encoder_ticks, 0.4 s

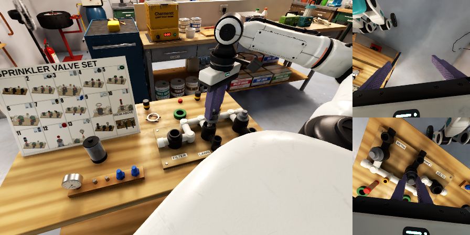R joints 89 100 -77 120 96 -99 31, 298 -464 135, 0 0 -100, 17 98 0, 30. L joints 2 123 19 95 126 -105 15, 346 440 338, 0 0 -100, 0 100 0, 128. Torso joints 372. Base. Head -50 42. Camera 124 -64 488, 48 -57 -67, -77 -64 0
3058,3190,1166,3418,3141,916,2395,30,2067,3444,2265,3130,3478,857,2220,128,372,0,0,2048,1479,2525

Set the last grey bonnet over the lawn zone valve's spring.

3030,3196,1138,3419,3117,967,2388,20,2067,3443,2265,3130,3478,857,2219,128,372,0,0,2048,1480,2525
